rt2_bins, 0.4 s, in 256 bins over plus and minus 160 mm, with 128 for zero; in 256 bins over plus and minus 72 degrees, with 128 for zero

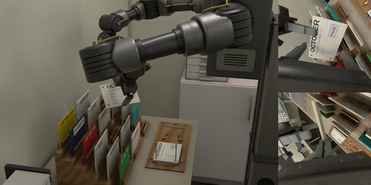R 476 -49 302, -46 57 -68, 43 -53 -73, 5. L 468 25 295, 43 -53 -73, -46 57 -68, 110. Base. Camera 101 1290 830, 21 -90 -38, -98 -22 0

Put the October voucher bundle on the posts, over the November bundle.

0 128 128 128 128 128 128 255 137 119 115 127 128 127 0 128 128 128
